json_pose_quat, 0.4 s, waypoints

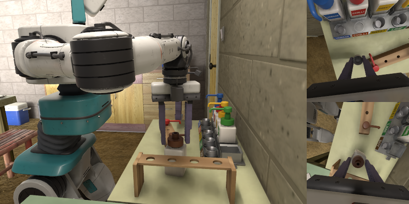R 389 -164 106, -1 0 -100, 99 13 0, 58. L 408 204 66, -1 0 -100, -9 -100 0, 35. Base. Camera 384 -769 359, -9 97 -23, 100 8 -3
{"right": {"position": [0.389, -0.164, 0.106], "rotation": [0.002, -0.658, -0.753, 0.001], "gripper": 0.058}, "left": {"position": [0.408, 0.204, 0.066], "rotation": [0.001, 0.999, -0.045, -0.007], "gripper": 0.035}, "base": [0.000, 0.000, 0.000]}

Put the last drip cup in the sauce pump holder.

{"right": {"rotation": [0.003, -0.659, -0.752, 0.001]}, "left": {"position": [0.495, 0.179, 0.063], "rotation": [0.002, 0.999, -0.046, -0.002], "gripper": 0.030}}
